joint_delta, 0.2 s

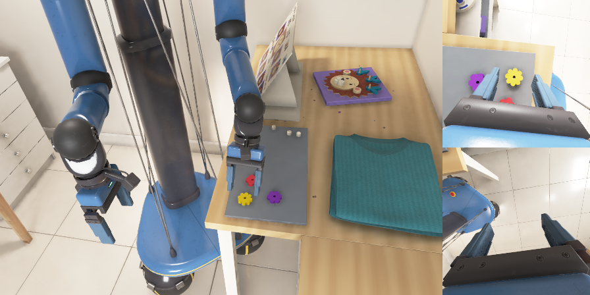R joints 16 -1 110 4 -104 115, 430 -301 177, 9 4 -99, 76 -64 5, 94. L joints -23 -8 92 10 -63 154, 419 31 58, 28 -30 -91, -73 -69 0, 64. Torso joints 790. Base. Camera 977 -297 794, -67 33 -67, 50 86 -8

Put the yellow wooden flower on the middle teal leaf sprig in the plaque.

L501519438506542487497 B500500500
